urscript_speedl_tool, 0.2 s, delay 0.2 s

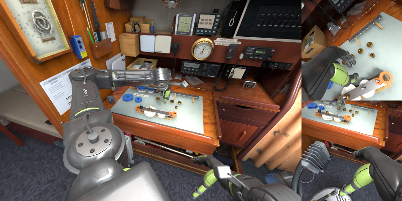R 155 466 165, -51 86 5, 29 12 95, 96, tips 15 -12 123, 21 106 124, 4 106 125, -13 107 122, -28 104 102. L 88 438 553, 0 100 0, -30 0 -95, 24, tips 15 -28 124, 24 -67 126, 7 -66 125, -10 -40 66, -21 -39 59. Base. Head 59 38. Camera 530, 0 62 78, 100 0 0

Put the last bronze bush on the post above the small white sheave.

speedl(in_tool([-0.002, 0.001, 0.000, 0.00, 0.00, 0.00]), a=5) # right
rq_move(0) # right
set_thumb([0.000, 0.000, 0.000]) # right
set_index([0.000, 0.000, 0.000]) # right
set_middle([0.000, 0.000, 0.000]) # right
set_ring([0.000, 0.000, 0.000]) # right
set_little([0.000, 0.000, 0.000]) # right
speedl(in_tool([0.099, -0.062, 0.099, 0.00, 0.00, 0.00]), a=5) # left
rq_move(191) # left
set_thumb([0.000, 0.000, 0.000]) # left
set_index([0.000, 0.000, 0.000]) # left
set_middle([0.000, 0.000, 0.000]) # left
set_ring([0.000, 0.000, 0.000]) # left
set_little([0.000, 0.000, 0.000]) # left
set_base([0.000, 0.000, 0.00])
set_head([0.00, 0.00])
